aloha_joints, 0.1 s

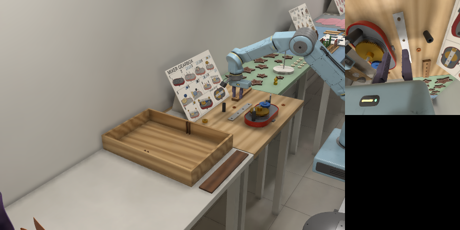R joints -22 40 -19 81 -7 73 69, 632 106 977, -1 0 -100, 100 1 -1, 27. Torso joints 489. Base. Camera -121 1568 1702, 56 -70 -46, -79 -61 -4
[-0.386, 0.693, -0.339, 1.411, -0.116, 1.281, 1.210, 0.37, 0.489, 0.000, 0.000, 0.000]

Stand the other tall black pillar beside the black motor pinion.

[-0.319, 0.809, -0.329, 1.204, -0.139, 1.385, 1.152, 0.37, 0.488, 0.000, 0.000, 0.000]
